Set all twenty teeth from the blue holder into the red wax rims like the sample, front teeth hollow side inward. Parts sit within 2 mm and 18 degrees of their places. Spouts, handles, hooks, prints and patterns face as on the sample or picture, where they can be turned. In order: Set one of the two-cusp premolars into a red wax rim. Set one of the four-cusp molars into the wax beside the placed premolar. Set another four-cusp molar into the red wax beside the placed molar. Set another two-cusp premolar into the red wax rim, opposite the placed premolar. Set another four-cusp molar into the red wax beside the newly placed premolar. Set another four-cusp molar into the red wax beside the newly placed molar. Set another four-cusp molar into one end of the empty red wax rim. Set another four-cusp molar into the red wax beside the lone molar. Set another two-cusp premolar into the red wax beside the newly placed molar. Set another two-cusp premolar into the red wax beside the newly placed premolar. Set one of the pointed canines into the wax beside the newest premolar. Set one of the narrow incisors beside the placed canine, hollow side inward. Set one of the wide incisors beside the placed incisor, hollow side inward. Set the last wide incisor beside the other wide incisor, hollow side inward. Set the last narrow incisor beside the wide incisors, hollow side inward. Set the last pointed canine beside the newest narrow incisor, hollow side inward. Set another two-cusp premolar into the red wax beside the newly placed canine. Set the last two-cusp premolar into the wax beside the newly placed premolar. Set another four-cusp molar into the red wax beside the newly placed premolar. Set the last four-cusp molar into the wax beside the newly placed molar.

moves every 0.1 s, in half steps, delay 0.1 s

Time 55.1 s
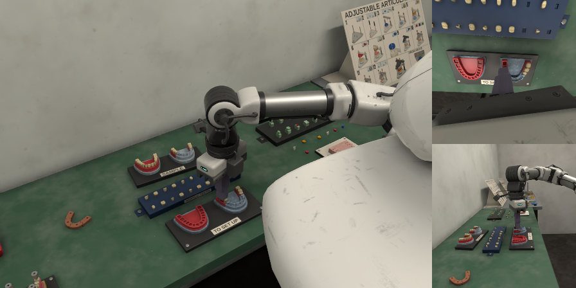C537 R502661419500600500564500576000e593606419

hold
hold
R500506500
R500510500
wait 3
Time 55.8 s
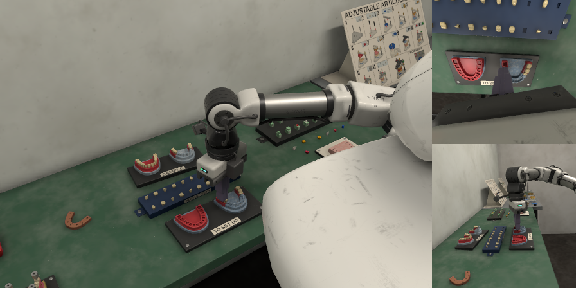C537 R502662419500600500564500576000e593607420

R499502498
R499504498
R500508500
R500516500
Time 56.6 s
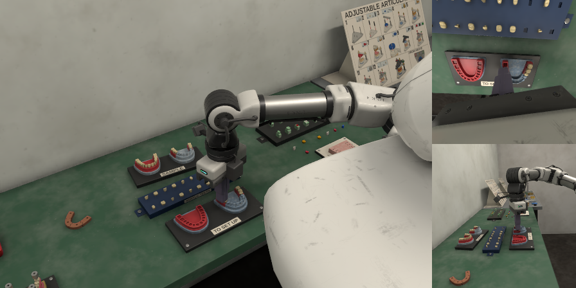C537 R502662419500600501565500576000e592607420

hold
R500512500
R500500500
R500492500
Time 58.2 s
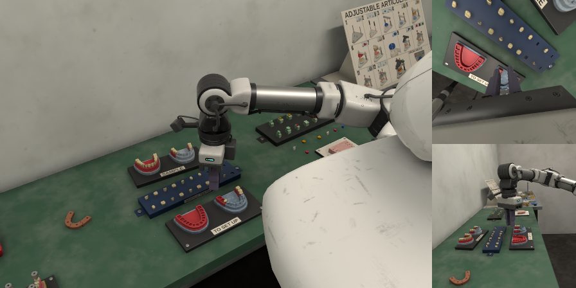C537 R497658426500600499512501599016e588611423

R488502521500464500500
R488502521500464500500
R490502522500464500500
R488502521500462500500
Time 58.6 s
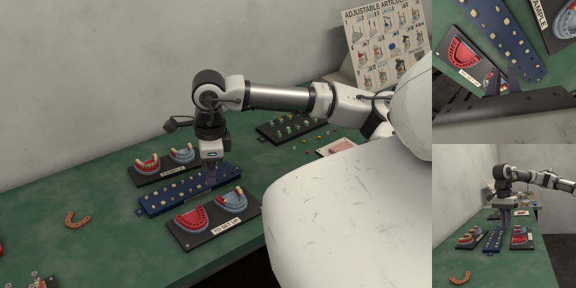C537 R495658431500600499486501599016e585613425

R488504521502462501500
R489512518502464501500
R492518514500464500500
R495524509500466500500
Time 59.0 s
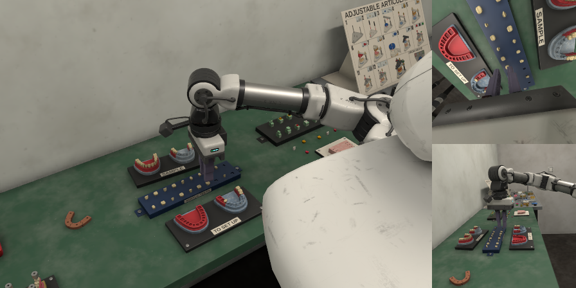C537 R492660435500600500460500592016e582616426

R498524506500470500500
R499524502500482500500e499524504
R498522501
R500516500
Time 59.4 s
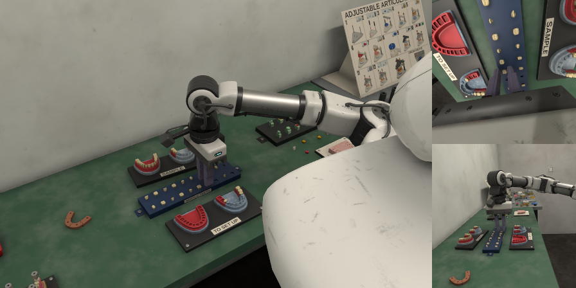C537 R492664436500600500445501583016e581620427

R500510500
hold
hold
hold
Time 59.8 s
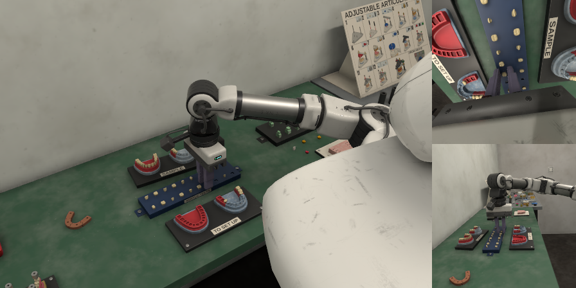C537 R492666436500600500445501583016e581622427

R500500500500500500484
hold
hold
hold
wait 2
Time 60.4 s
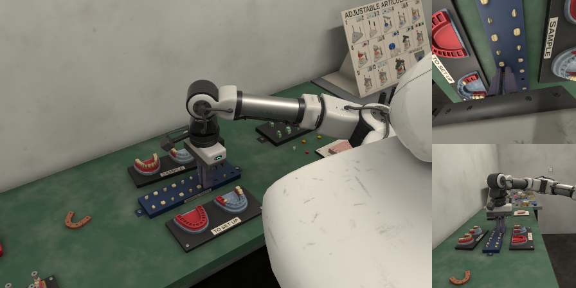C537 R492666436500600499445501583007e581622427

R500498500
R500492500
R500484500500502500500
R501470498500512500500
R503458497502524501500
R506460493500534500500
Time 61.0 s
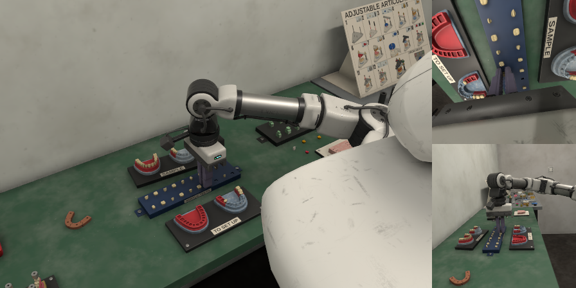C537 R492665436500600499447501585007e581621427

R507478491500538500500
R508486486498540499500
R509492482500538500500
R512496480500538500500
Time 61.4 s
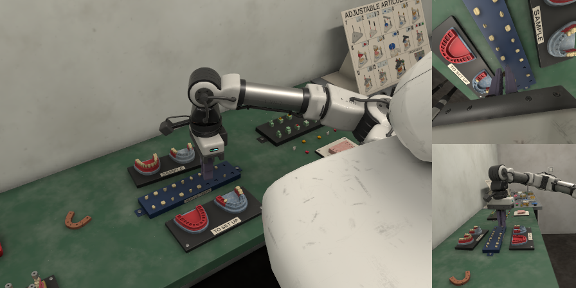C537 R493658434500600500471500596007e583616426

R512498480500540500500
R512498480500540500500
R511500482498538499500
R512500480498538499500
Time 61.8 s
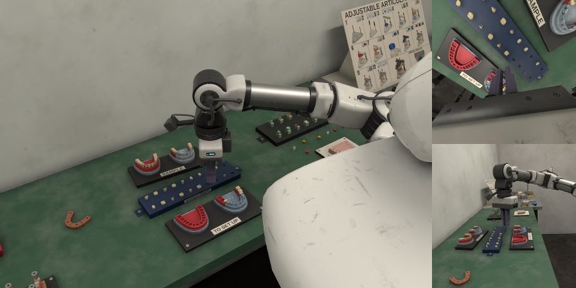C537 R496658430500600500499500600007e586613424

R512502480500540500500
R510502480500540500500
R509502482500538500500
R511502482500538500500
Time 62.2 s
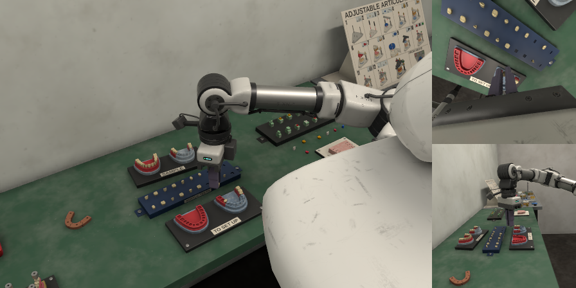C537 R498658426500600500527500596007e588610422

R511502482500540500500
R511504484500540500500
R508504488500538500500
R505508491498536499500
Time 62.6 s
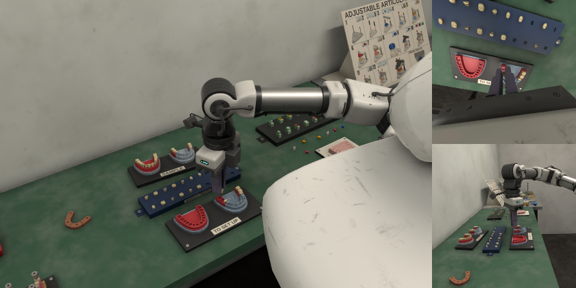C537 R500658422500600500553500585007e591607420

R504510495498530499500
R502508499500518500500
hold
hold
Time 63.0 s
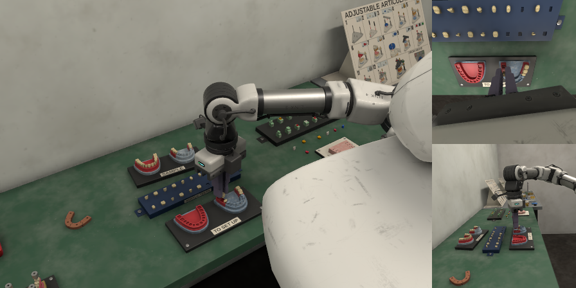C537 R501660421500600500570500572007e592606419

hold
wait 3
R500508500
R501516498
R501516498
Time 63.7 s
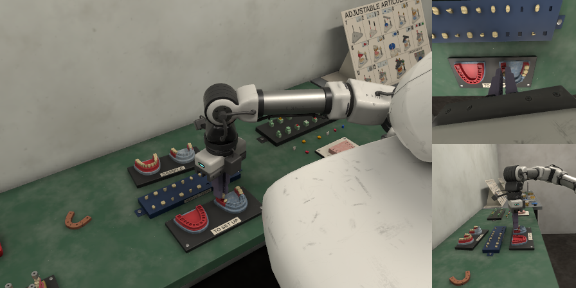C537 R501661421500600500570500572007e592606419

R500512500
R500510500
R500512500
R500516500
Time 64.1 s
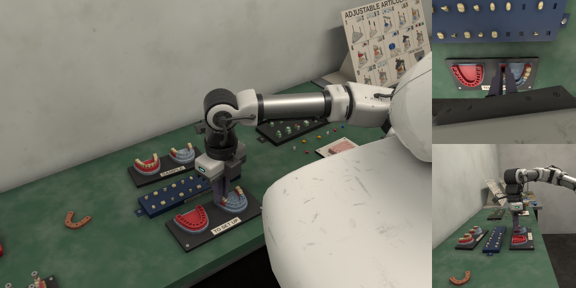C537 R501663421500600500570500572007e592607420

R500520500
R500522500
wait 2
R500526500
R500530500
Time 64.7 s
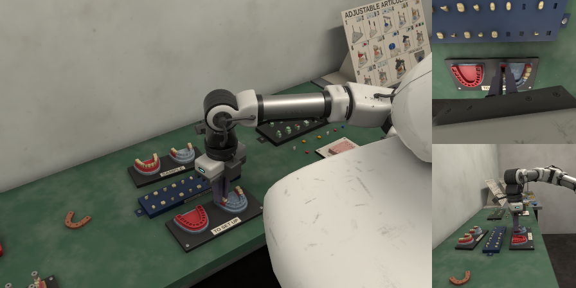C537 R501663421500600500570500572007e592607420

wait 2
R500516500
R500502500498500499510
R500500500500500500509e499506502
hold
